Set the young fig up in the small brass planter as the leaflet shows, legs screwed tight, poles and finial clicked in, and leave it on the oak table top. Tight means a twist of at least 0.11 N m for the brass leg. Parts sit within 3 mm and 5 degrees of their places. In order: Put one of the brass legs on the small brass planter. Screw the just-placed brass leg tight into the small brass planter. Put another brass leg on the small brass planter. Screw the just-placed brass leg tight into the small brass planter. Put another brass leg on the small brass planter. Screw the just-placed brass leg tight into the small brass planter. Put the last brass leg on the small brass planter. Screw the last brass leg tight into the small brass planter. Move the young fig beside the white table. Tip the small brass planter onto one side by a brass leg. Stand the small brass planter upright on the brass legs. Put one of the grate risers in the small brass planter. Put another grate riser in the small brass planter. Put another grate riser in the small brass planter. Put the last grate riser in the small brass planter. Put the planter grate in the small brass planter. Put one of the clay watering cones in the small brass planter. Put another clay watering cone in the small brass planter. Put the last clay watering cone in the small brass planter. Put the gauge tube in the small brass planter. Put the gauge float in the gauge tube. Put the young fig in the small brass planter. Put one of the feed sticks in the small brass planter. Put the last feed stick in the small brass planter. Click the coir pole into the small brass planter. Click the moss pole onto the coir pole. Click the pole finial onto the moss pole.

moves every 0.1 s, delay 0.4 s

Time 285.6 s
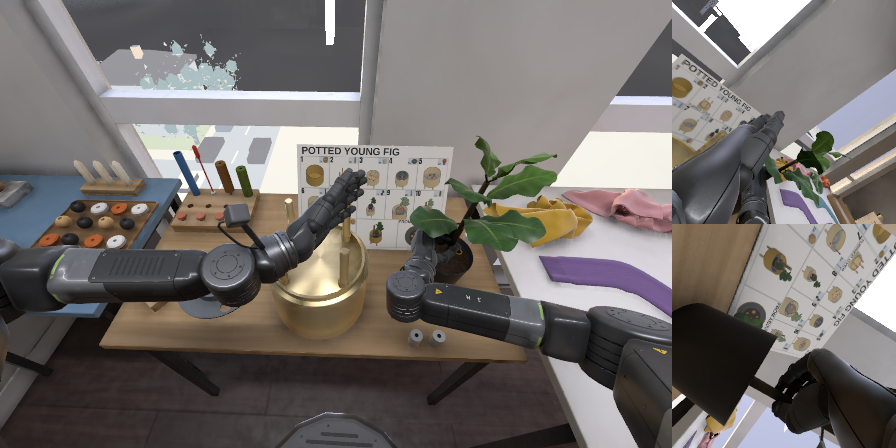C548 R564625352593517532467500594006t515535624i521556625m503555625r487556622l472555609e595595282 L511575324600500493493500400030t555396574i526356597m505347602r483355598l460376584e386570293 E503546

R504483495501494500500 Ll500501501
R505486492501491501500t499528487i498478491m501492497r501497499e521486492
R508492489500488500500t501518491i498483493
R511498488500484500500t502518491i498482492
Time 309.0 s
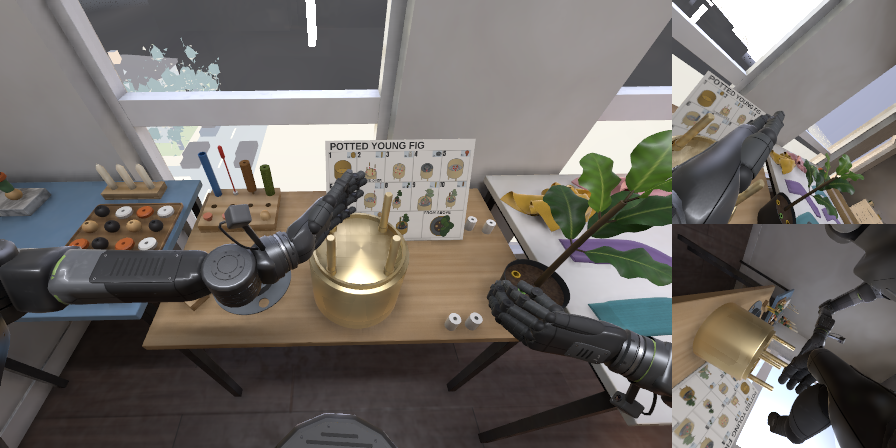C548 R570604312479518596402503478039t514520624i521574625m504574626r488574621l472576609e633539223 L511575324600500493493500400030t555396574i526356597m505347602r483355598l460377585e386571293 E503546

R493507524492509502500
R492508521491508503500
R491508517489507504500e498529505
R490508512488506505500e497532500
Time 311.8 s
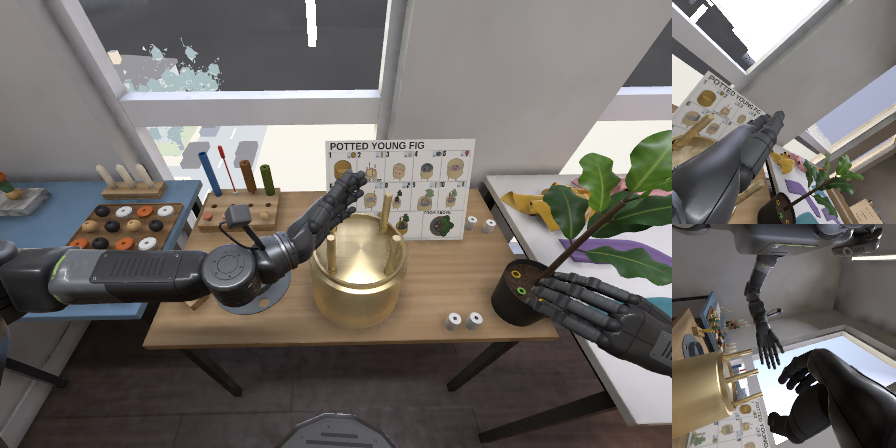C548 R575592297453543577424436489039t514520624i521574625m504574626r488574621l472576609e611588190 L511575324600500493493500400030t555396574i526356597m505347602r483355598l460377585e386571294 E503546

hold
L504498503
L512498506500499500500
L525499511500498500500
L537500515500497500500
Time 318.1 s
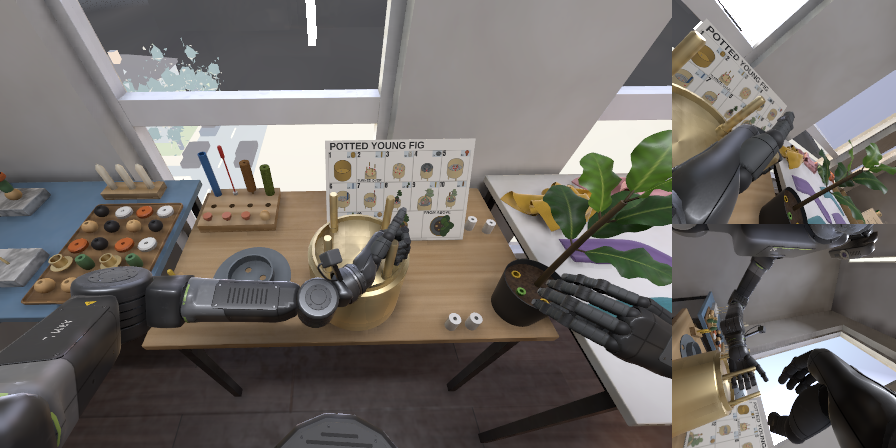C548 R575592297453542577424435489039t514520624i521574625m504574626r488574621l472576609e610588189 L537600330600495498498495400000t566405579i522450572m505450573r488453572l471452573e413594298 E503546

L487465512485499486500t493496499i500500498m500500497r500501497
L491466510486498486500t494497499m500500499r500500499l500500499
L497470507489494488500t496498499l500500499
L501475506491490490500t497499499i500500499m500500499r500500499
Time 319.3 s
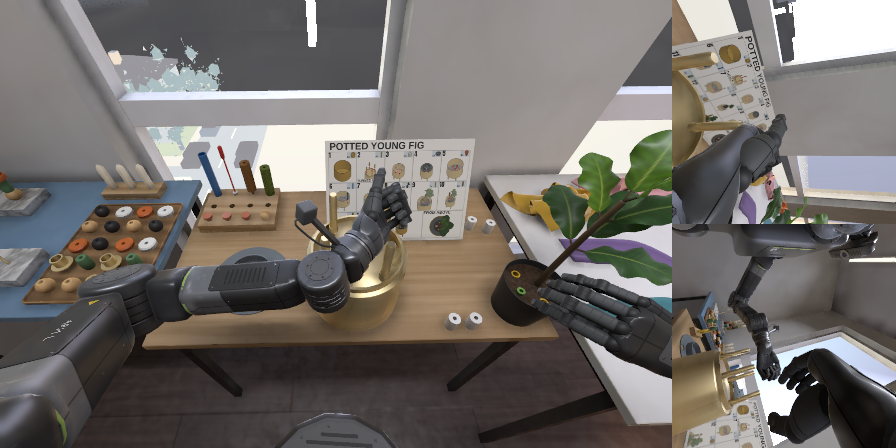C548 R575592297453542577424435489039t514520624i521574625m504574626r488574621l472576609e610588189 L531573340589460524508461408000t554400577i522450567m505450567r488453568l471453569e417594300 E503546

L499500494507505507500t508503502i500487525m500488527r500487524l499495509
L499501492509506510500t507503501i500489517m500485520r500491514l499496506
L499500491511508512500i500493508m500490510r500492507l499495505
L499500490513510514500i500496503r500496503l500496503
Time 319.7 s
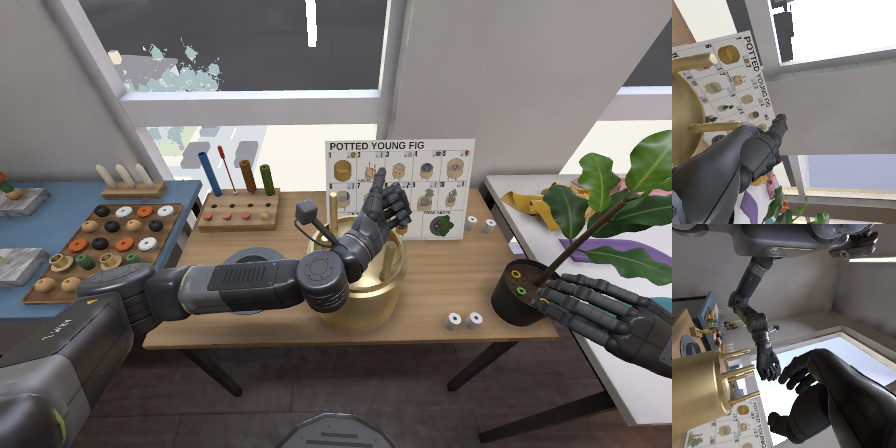C548 R575592297453542577424436489039t514520624i521574625m504574626r488574621l472576609e611588189 L532573339590462522507463407000t556401578i522450572m505451574r488453573l471452572e416594300 E503546

L499500489514510515500i500497502
L499500489513509514500
L499500490512508512500
L499501492510507510500
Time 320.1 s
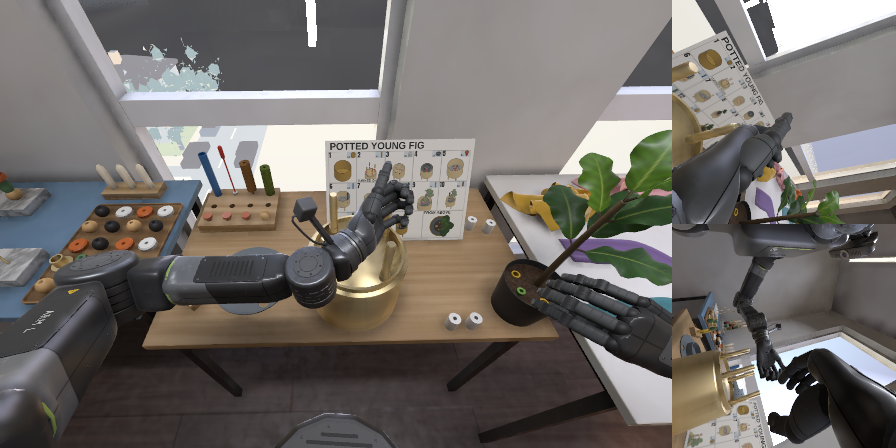C548 R575592297453542577424435489039t514520624i521574625m504574626r488574621l472576609e611588189 L532574334597476506501480402000t564404580i522438594m505435600r488440594l470446582e410585303 E503546

L500500494507505508500
L500502496505504506500
L499509499
L499517500
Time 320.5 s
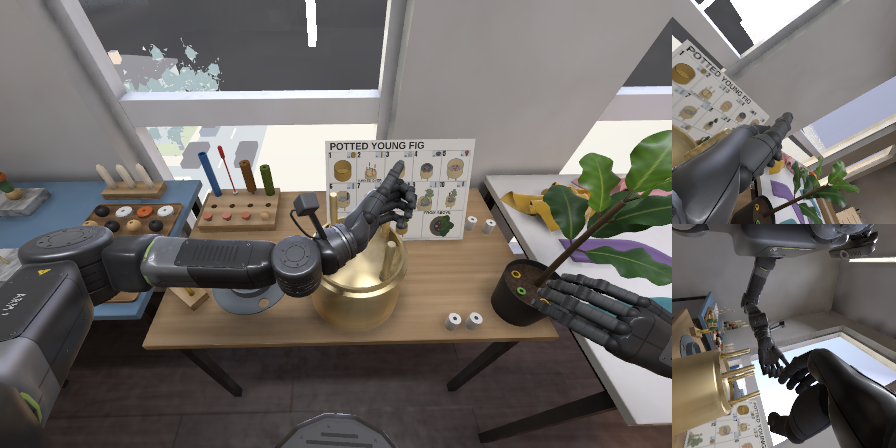C548 R575592297453542577424435489039t514520624i521574625m504574626r488574621l472576609e611588189 L532575330599493493493495400000t564404580i522436595m505434600r488439595l470444582e406578305 E503546

L499525500
L499529500
L499530500
L500529499
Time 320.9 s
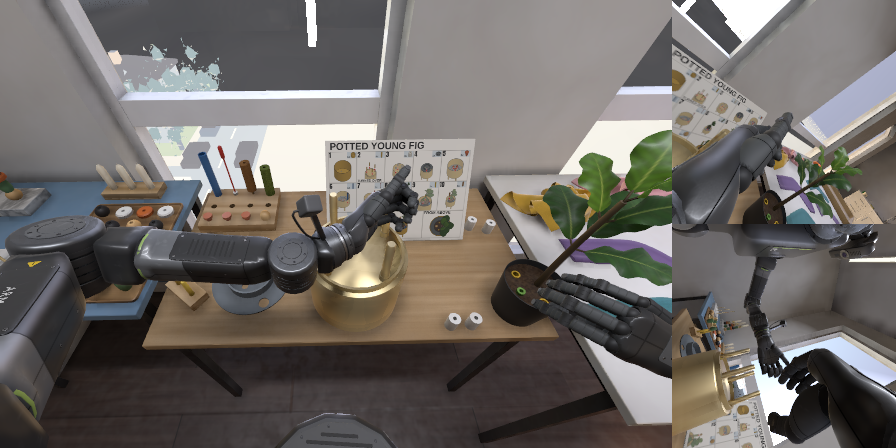C548 R575592297453542577424435489039t514520624i521574625m504574626r488574621l472576609e611588189 L532579328599500488488500401000t564404580i522436595m505434600r488439595l470444582e405575305 E503546

L500529498
L499525498l499501499
L499520498
L500515497l498501499
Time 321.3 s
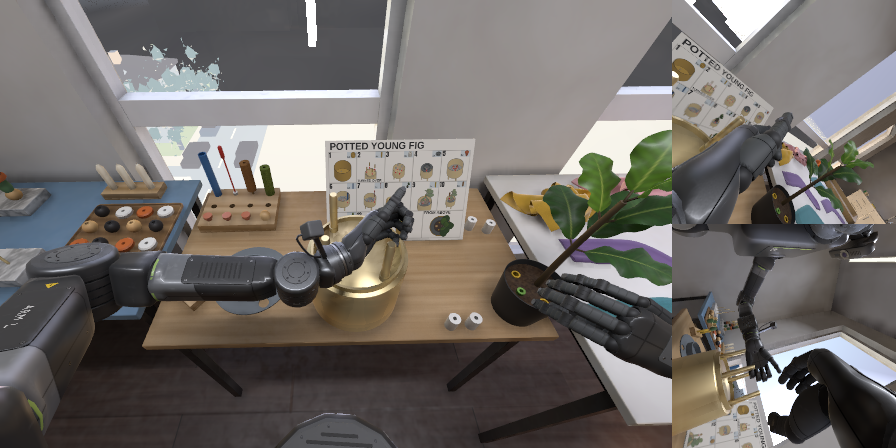C548 R575592297453542577424435489039t514520624i521574625m504574626r488574621l472576609e611588189 L533589328599500488488500401000t564404580i522436595m505434600r488439595l471444582e406583302 E503546

L501513495
L502511494l499502499
L502509495
L502507496
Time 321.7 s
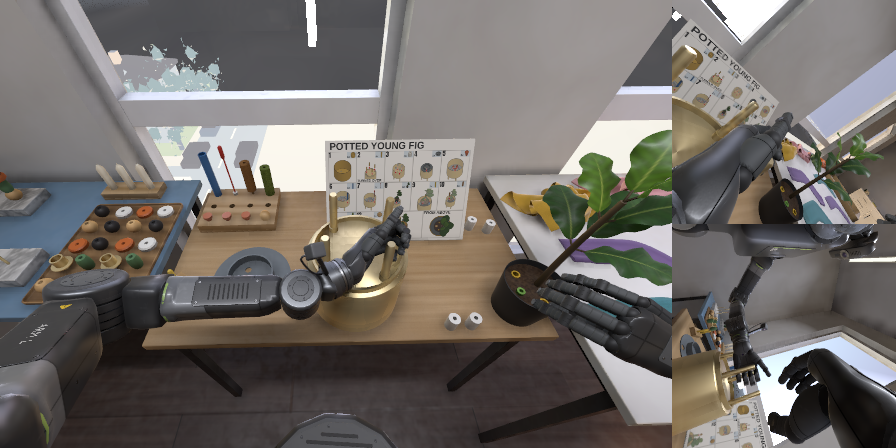C548 R575592297453542577424435489039t514520624i521574625m504574626r488574621l472576609e610588189 L533600327599500488488500401000t564404580i522436595m505434600r488439595l470444582e407593296 E503546

L501505497l500499500
Lt498500501
Ll501499500
Lt496499502
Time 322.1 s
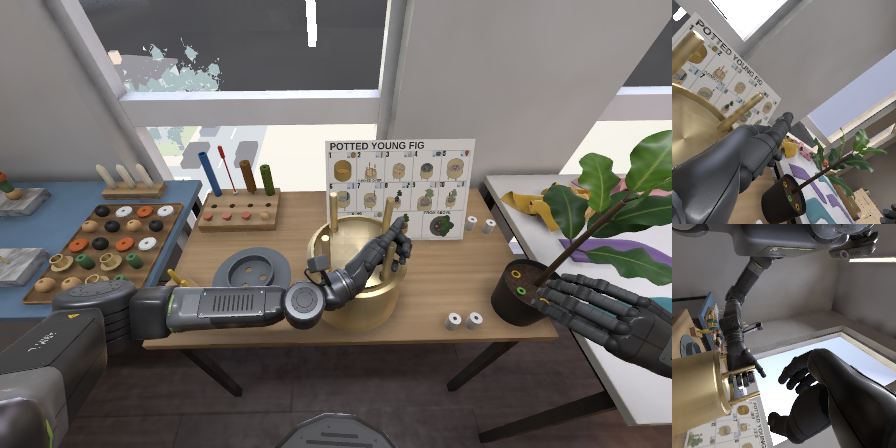C548 R575592297453542577424436489039t514520624i521574625m504574626r488574621l472576609e611588189 L534603325599500488488500401000t566405579i522436595m505434600r488439595l469446582e408596295 E503546

Li500502498m500502498r500502498
Lt497499501i500507490m500508489r500508489
Li500507490m500508489
Li500506490m500507489r500506489
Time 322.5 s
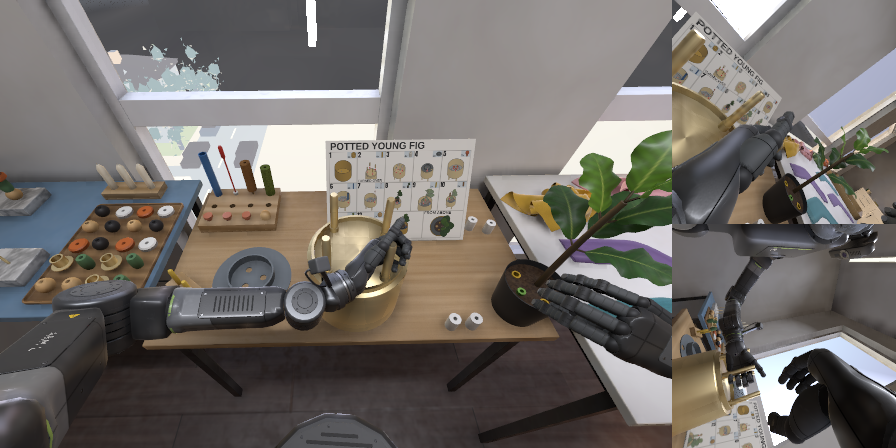C548 R575592297453542577424436489039t514520624i521574625m504574626r488574621l472576609e611588189 L534603325599501488488500401000t567405579i522436595m505434600r488439595l470444582e408596295 E503546

L502502498i500506490m500507488r500506489
Li500506489m500507488r500506488
Li501500500m500506488r500499501
Li501500500m500500501r500500501l500501499
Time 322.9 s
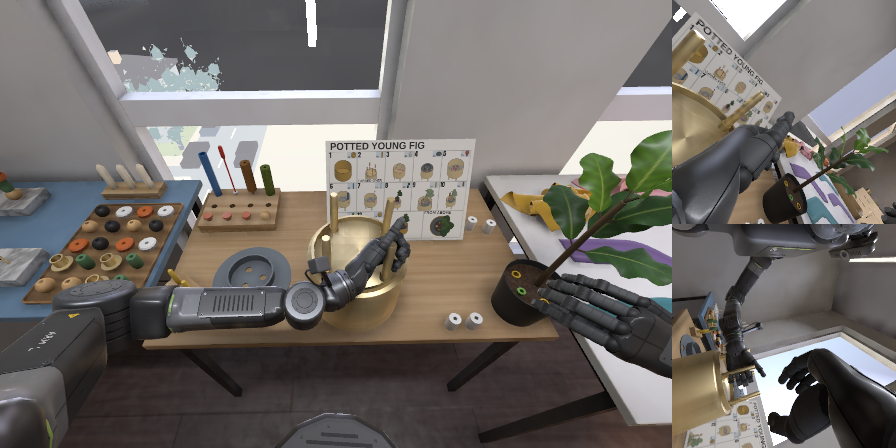C548 R575592297453542577424436489039t514520624i521574625m504574626r488574621l472576609e611588189 L534603325599501488488500401000t567405579i522444584m505443588r488447583l470444582e408596295 E503546

Li499500499m500500499r500500499
Li499500499m500500499r500500499l500502498
Li500501498m500500498r500500498
Li500501498m500500498r500501498l500502498
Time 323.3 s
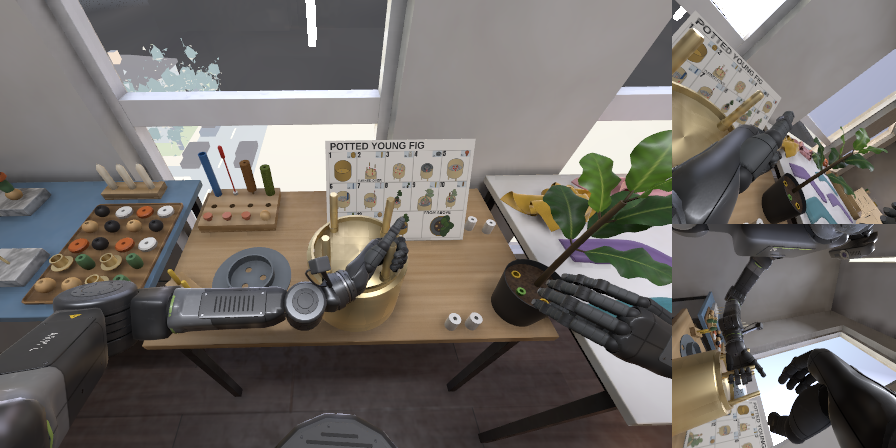C548 R575592297453542577424436489039t514520624i521574625m504574626r488574621l472576609e611588189 L534603324599500488488500401000t567405578i523448579m505450577r488450578l470445581e409596295 E503546

Lr500501498l500502498
Li500501497m500501497r500501498
Lr500501498
Li500501497m500501497r500501498l500501499
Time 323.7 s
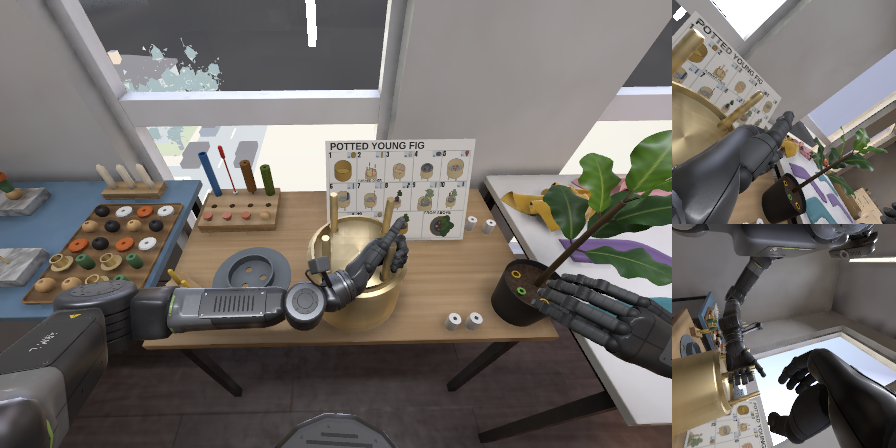C548 R575592297453542577424436489039t514520624i521574625m504574626r488574621l472576609e611588189 L534603324599500488488500401000t567405578i522448578m505450577r488451576l470446580e409596295 E503546

Lr500501498
Li500501497m500501497r500501498
Lr500501498l500501499
Lm500501497r500501498
Li500501497m500500497r500500498
Lm500500497r500500498
Lm500500497r500500498l501501499
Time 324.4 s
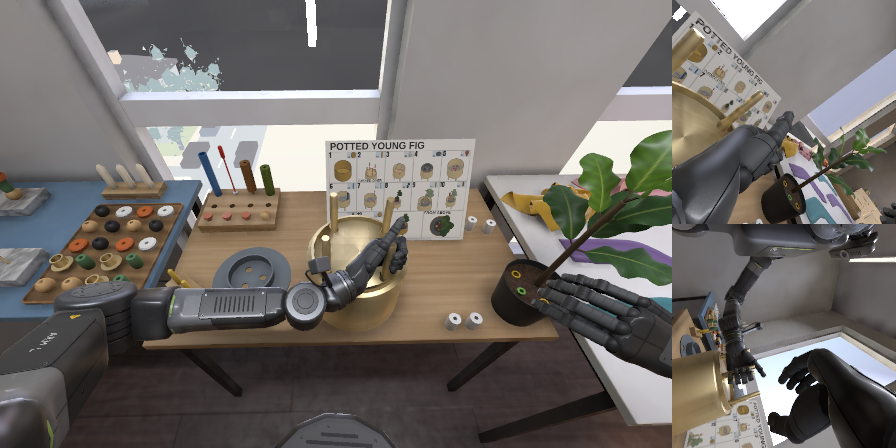C548 R575592297453542577424436489039t514520624i521574625m504574626r488574621l472576609e611588189 L535603324599500488488500401000t567405578i522451576m505452574r488454573l470449578e409596295 E503546

Li500501497r500500498
Lm500500497r500500498
Lm500500497r500500498l500501499
Li500500497m500500497r500500498
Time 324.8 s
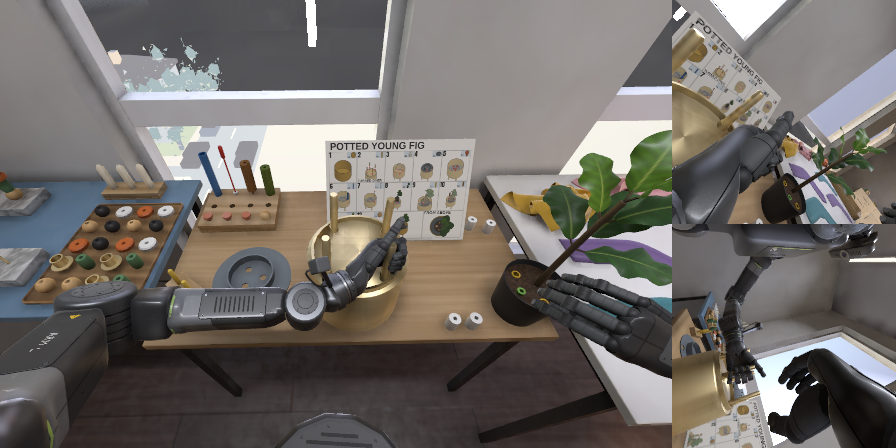C548 R575592297453542577424436489039t514520624i521574625m504574626r488574621l472576609e611588189 L535603324599500488488500401000t567405578i522452574m505453573r488454571l471450577e409596295 E503546

Lm500500497r500500498l500501499
Li500500497m500500497r500500498l500501499
Li500500497m500500497r500500498
Lm500500497r500500498l500501499
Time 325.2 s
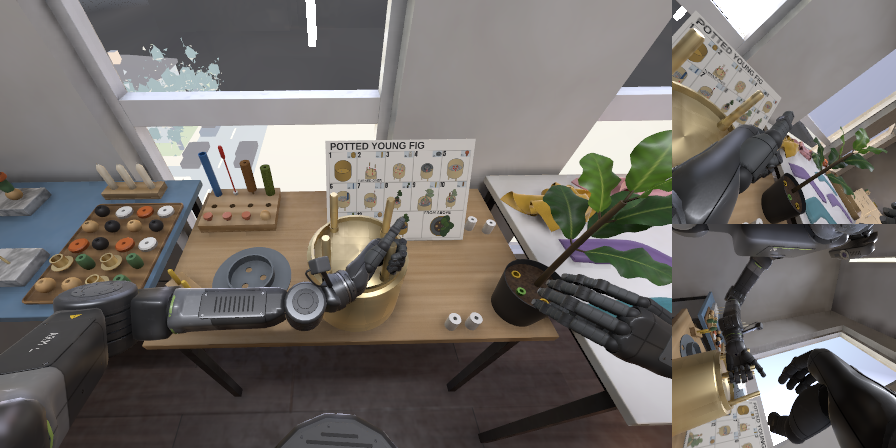C548 R575592297453542577424436489039t514520624i521574625m504574626r488574621l472576609e611588189 L535603324599500488488500401000t567405578i522453572m505454569r488455568l471451576e409596295 E503546

Li500500497m500500497r500500498
Lt515507494i498503496m500505498r501504497l501505501
Lt518508491i498502496m501506498r502505498l501504498
Lt520511491i497502496m501506498
Lt512508494i498501495m501505497
Lt509510499i499501495m500503496
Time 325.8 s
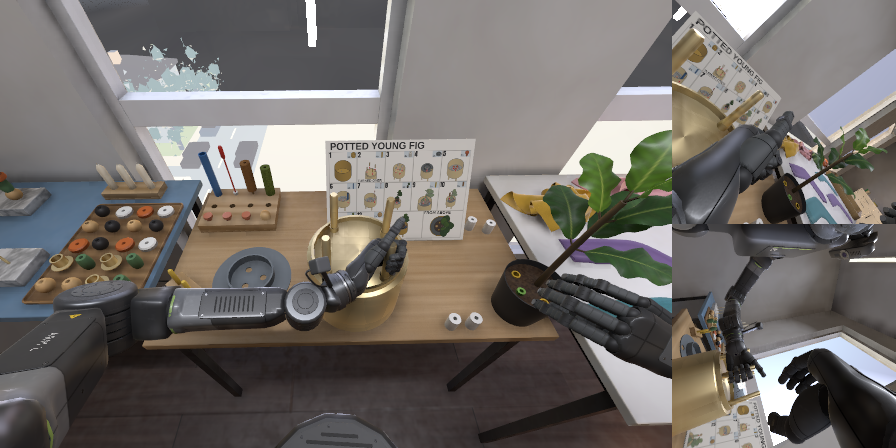C548 R575592297453542577424436489039t514520624i521574625m504574626r488574621l472576609e611588189 L535603324599500488488500401000t567405578i522454569m505455566r488455566l471452575e409596295 E503546

Lt508511500i501501495m499500497
Lt509513500i502501495m498496499r501501499l500501500
Lt510514498i503501496m499494503r501502499l501502499
Lt511515496i503500499m499494502r501502499
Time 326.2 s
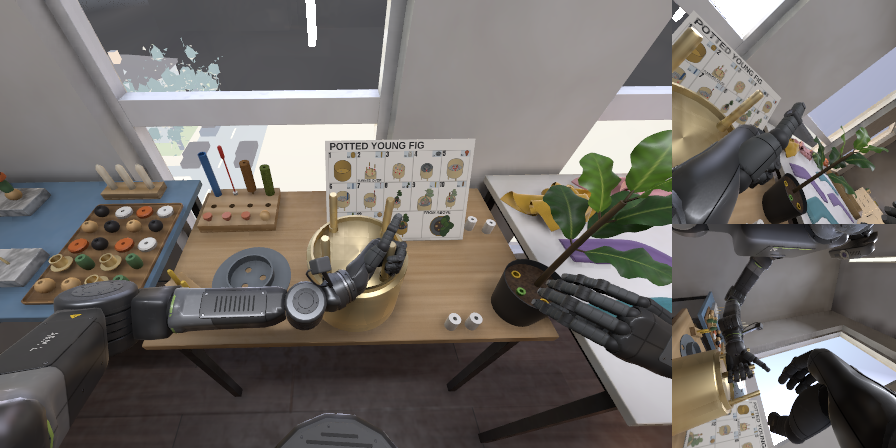C548 R575592297453542577424435489039t514520624i521574625m504574626r488574621l472576609e611588189 L535604324599501488488501401000t588416569i519457565m506463564r490460565l472456574e408596295 E503546

Lt511516495i502499502m501497504r501502499l501502499
Lt510516494i500498504r501502499
Lt506512496i498498505m502500503r501502498
Lt503507497i498498504m502502501l500501500
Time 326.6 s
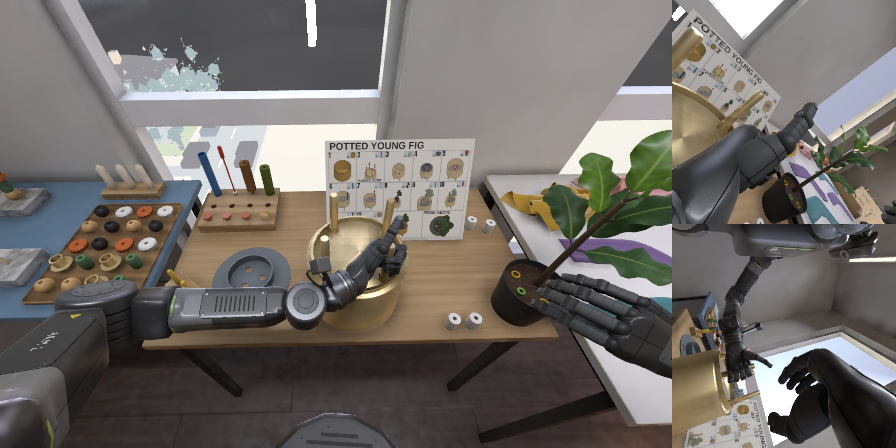C548 R575592297453542577424435489039t514520624i521574625m504574626r488574621l472576609e610588189 L535604324599501488488501401000t599430568i521459561m505460562r491461564l472457573e408596295 E503546

Li498498502m501503499
L498499499i498498499m500503496
L498497500497499499500i498499496m499501497
L497495501496499498500i500500494m499499499
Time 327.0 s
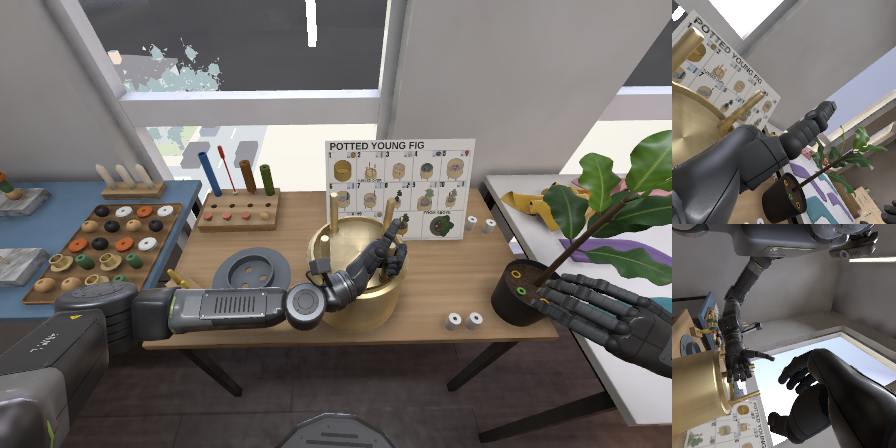C548 R575592297453542577424436489039t514520624i521574625m504574626r488574621l472576609e611588189 L535604324599500487487501401000t611449562i522458565m506458566r492463564l473458573e408597294 E503546

L496492502496499497500i502500494
L495488504495499497500i503500494
L494484507494500496500i503498497m499499501
L494481508493500495500i503496501m499498501
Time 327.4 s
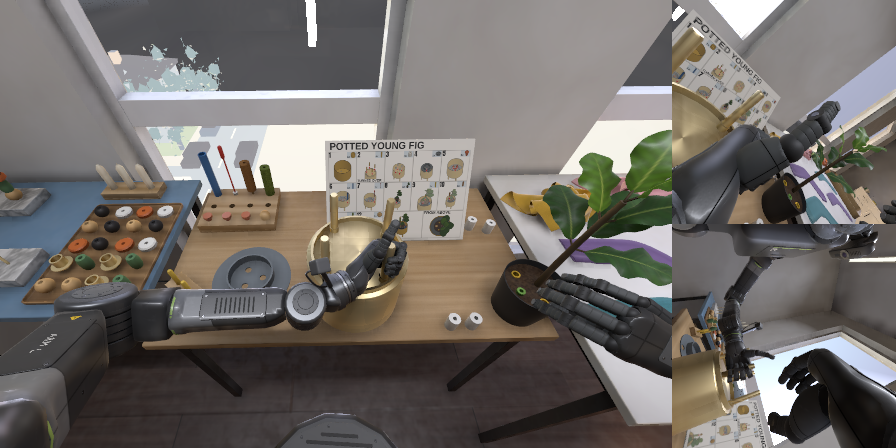C548 R575592297453542577424435489039t514520624i521574625m504574626r488574621l472576609e610588189 L535604324599500487487501401000t612452560i519458565m506462563r492463563l473459573e408597294 E503546

L494481508492500495500i502496503m499497501r501501499
L495481505492501495500i500496503m500497501
L496482504493501496500i498496503m501498500
L497486503494500497500i498496503m501499499r501501499
